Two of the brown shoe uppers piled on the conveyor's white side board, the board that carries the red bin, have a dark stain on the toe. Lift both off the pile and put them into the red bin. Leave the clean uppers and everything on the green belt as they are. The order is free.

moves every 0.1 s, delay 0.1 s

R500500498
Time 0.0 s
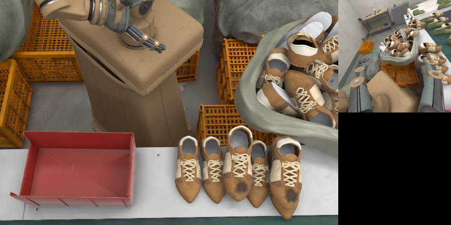C564 R493655382590541513502527404106t500437622i510562623m490562623e473618416

R502503497501500501500t500505500i500495500m500495500
R505507495502502502500
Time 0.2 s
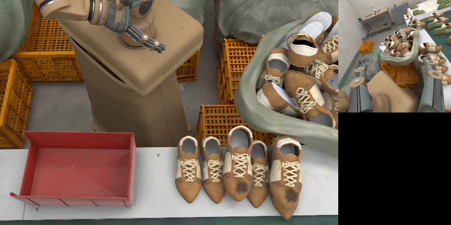C564 R493655382590541513502527404106t500437622i510562623m490562623e473618416

R508512491502504503500
R510516487503506504500t500504500i500496500m500496500
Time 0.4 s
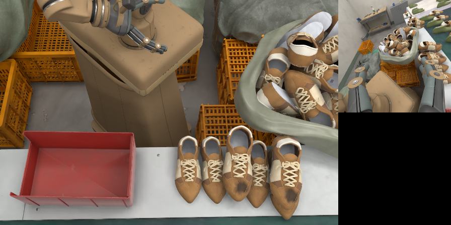C564 R494657381590542512499529404102t500441623i510558624m490558624e473618416

R512518483503509504500t500503501i500498501m500498501
R514518480503511505500t500511503i500491502m500491502
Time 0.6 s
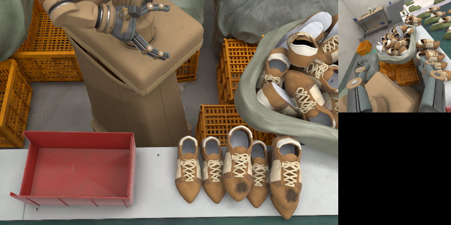C564 R497661378589544509494531405099t500443623i510556624m490556624e473618415

R515519478503512506500t500501500i500500499m500500499
R515520477503513506500t500507501i500494501m500494501
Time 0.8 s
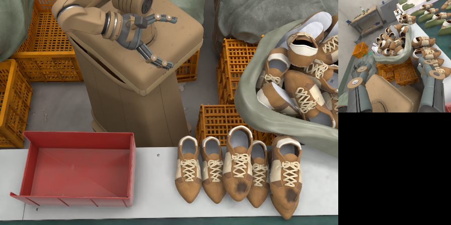C564 R500665374588548503485533407091t500447624i510553625m490553625e473618415

R516520477503513506500t500496498i500503499m500503499
R517520478503513506500t500502500i500497500m500497500
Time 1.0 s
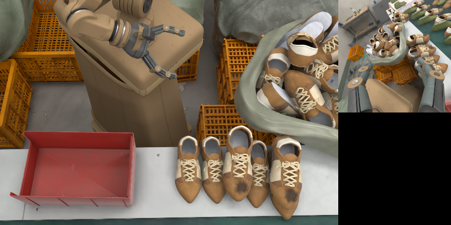C564 R504671368585552494472535410089t500449624i510552624m490552624e474618415

R518520479503513507500t500496498i500503499m500503499
R519520480503513507500t500497499
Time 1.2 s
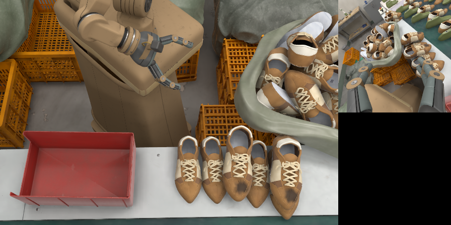C564 R507674364583555489465535413090t500448623i510552624m490552624e474618415

R520520481502512507500
R521521483502512507500
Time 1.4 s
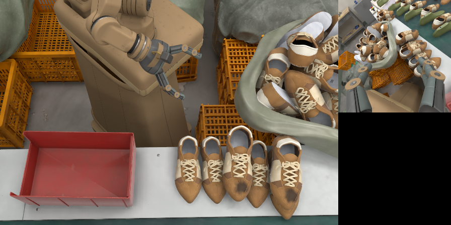C564 R511679360578560483455536418094t500446623i510553624m490553624e475618414

R521521484502512507500
R521521486502512507500
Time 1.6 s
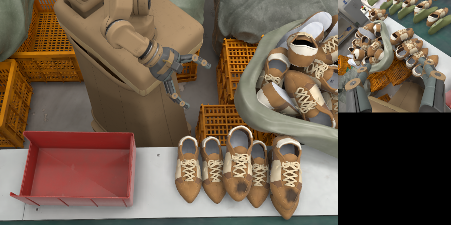C564 R516684356574564478447535423095t500445622i510554624m490554624e475618413

R522521487502512507500
R523521488502512507500
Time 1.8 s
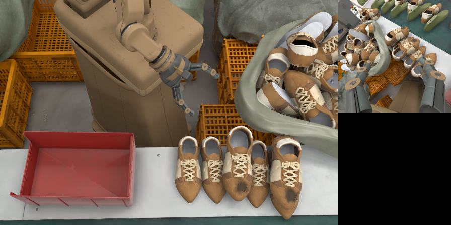C564 R520688353568568473438533429096t500444622i510554623m490554623e476618412

R523521488502513507500
R523522489501514507500
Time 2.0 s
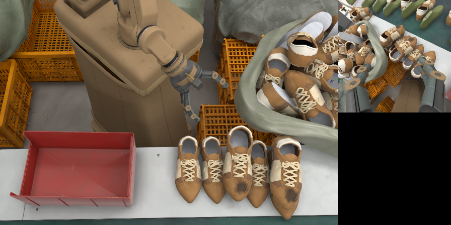C564 R525693351561572468430531436096t500444622i510554623m490554623e478619409

R522522490501514507500
R522523491501515507500
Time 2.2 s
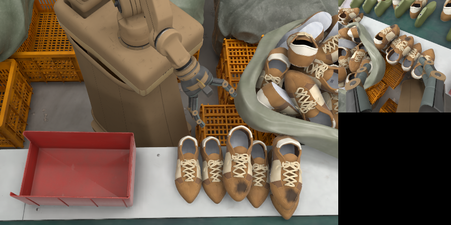C564 R530698348554576462422528444096t500444622i510554623m490554623e481620406

R522523491500516507500
R521522493500516507500
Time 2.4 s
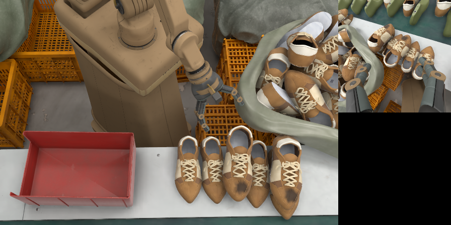C564 R534703346545579457414524454096t500444622i510554623m490554623e486621403

R520522495499516506500
R520522496499516506500
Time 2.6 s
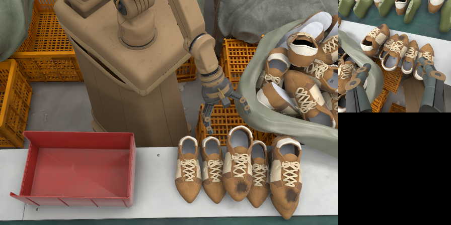C564 R538708345535581452408519465096t500444622i510554623m490554623e492624400

R519523498498516505500
R518524500497516505500
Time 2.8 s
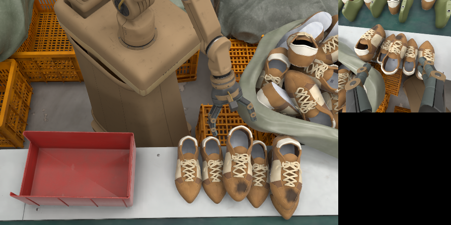C564 R543714344525582448404514477096t500444622i510554623m490554623e499627398

R517524502496516505500
R516525505496516504500
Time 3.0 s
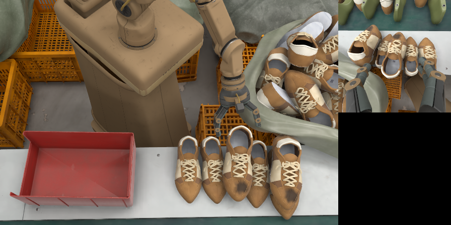C564 R546719345515581443401510489096t500444622i510554623m490554623e506632397

R512524507496514504500
R508520508497511503500
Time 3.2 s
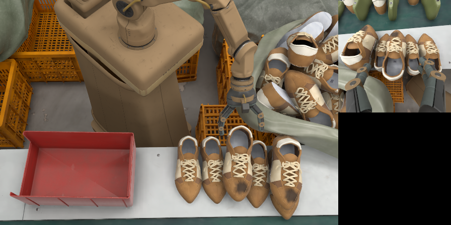C564 R550725346505579440400507500096t500444622i510554623m490554623e514638397

R505513506498507502500
R502507503499503501500
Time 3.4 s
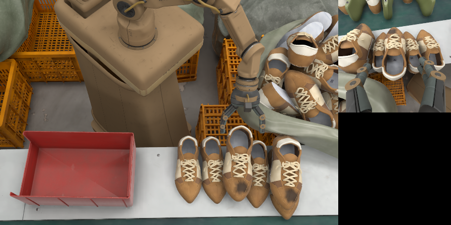C564 R551729348499578438400504508096t500444622i510554623m490554623e519644398

hold
hold
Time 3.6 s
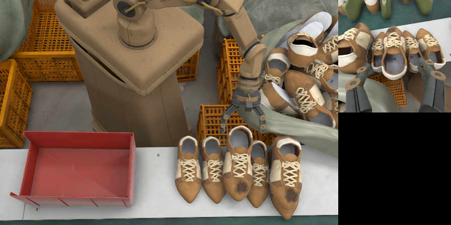C564 R552730349497578437400504509096t500444622i510554623m490554623e521646399

R500500499
hold
R500503498t500505500i500498500m500498500
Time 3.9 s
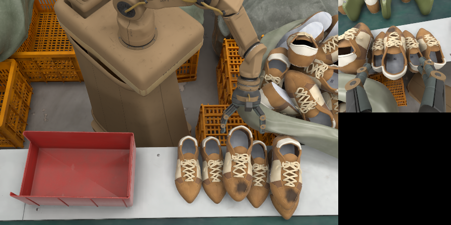C564 R552730349497578437400504509096t500444622i510554623m490554623e521646399

R501514494500500501500t500506500i500496500m500496500
R502525489
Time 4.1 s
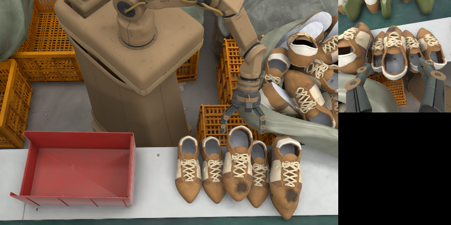C564 R552731348497578437400504509093t500446622i510553624m490553624e521646399

R501530486500500501500i500496500m500496500
R500530485t500502500i500496500m500496500
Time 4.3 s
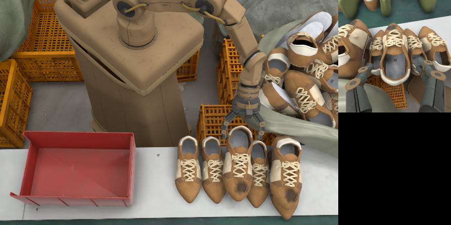C564 R552737346496578437400502509087t500450622i510551623m490551623e523651397

R499524487i500496500m500496500
R499516491t500502500i500496500m500496500
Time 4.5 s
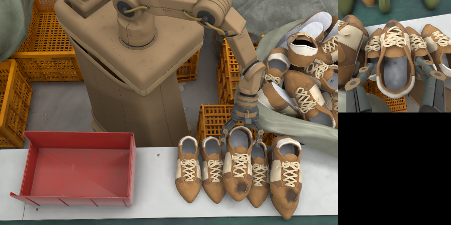C564 R552744342495578437400502509084t500451622i510549623m490549623e524657394

R499508495t500502500i500496500m500496500
Rt500503500i500496500m500496500
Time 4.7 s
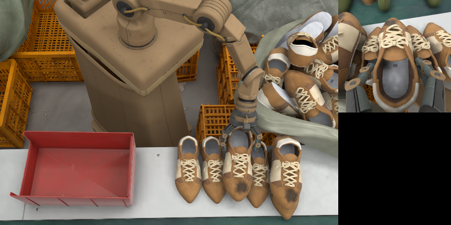C564 R552747341496578437400502509081t500452622i510547623m490547623e525661393

Rt500503500i500496500m500496500
Rt500503500i500496500m500496500
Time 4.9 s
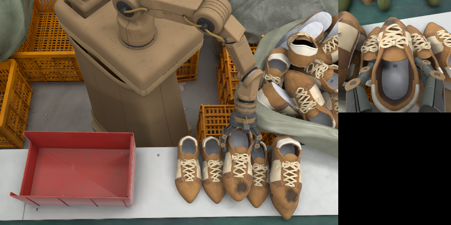C564 R552747341496578437400502509077t500453622i510545623m490545623e525661392

Rt500503500i500501500m500496500
Rt500503500m500501500
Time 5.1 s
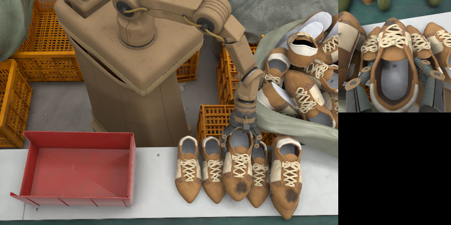C564 R552747341496578437400502509075t500455622i510544623m490543623e525661392

Rt500499500i500499500m500499500
Rt500509500i500491500m500491500
Rt500519499i500483500m500483500
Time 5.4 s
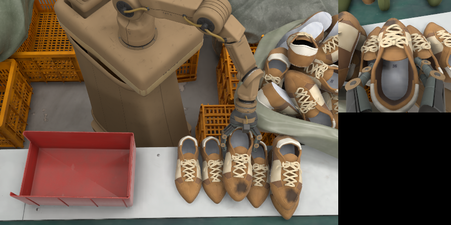C564 R552747341496578437400502509075t500455622i510545623m490544623e525661392

Rt500525498i500480499m500480499
hold
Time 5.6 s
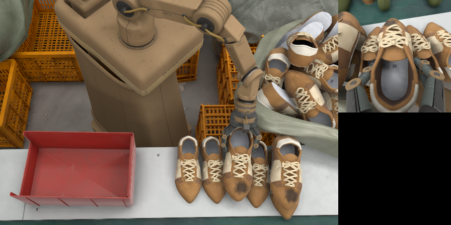C564 R552747341496578437400502509071t500457622i510543623m490542623e525661392

R500500499t500525497i500479498m500479498
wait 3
R498489498
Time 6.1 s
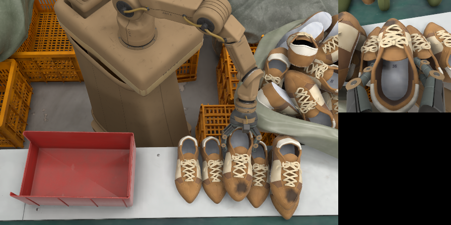C564 R552747341496578437400502509070t500458622i510543623m490542623e525661392

R497475498
R494463497
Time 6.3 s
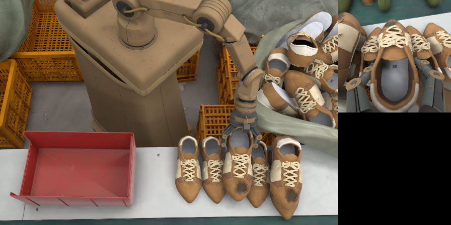C564 R552745340496578437400502509070t500458622i510542623m490542623e524660392

R491456496
R485455496
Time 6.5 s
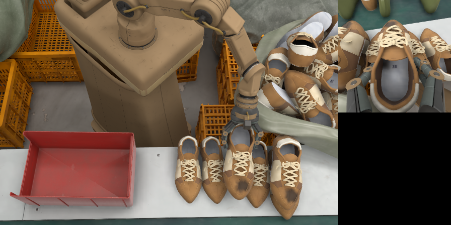C564 R551737340496578437400502509070t500458622i510542623m490542623e522653393

R477459495500502500500
R470469494500508501500
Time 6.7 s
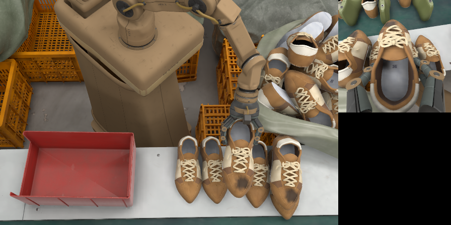C564 R548727339496578437400503509070t500458622i510542623m490542623e518645394

R465480495499515501500
R463489495499518501500
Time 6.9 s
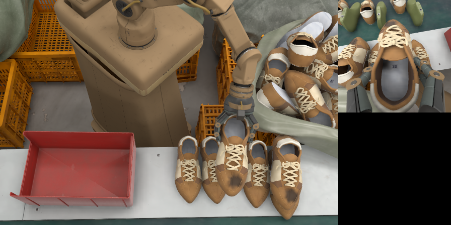C564 R542720338493578438401502514070t500458622i510542623m490542623e513639395

R461495495500519501500
R459499495500519502500
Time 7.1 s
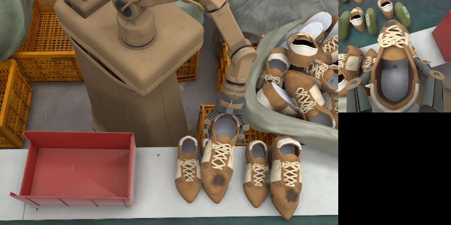C564 R534717338485578439404502526070t500458622i510542623m490542623e510636395

R459500495500519502500
R459501494499519501500
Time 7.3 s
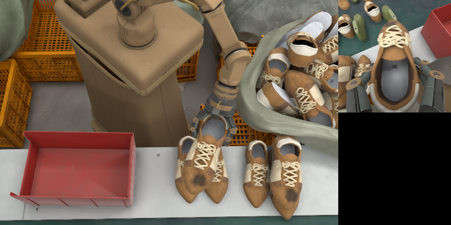C564 R525716337476578442408501540070t500458622i510542623m490542623e508635394

R459501494499519501500
R459501495500519502500
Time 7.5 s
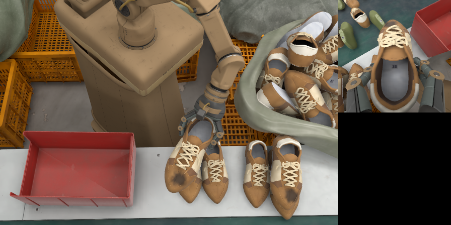C564 R514717336466577446416501555070t500458622i510542623m490542623e505635391

R459501495500519502500
R459501494500519501500
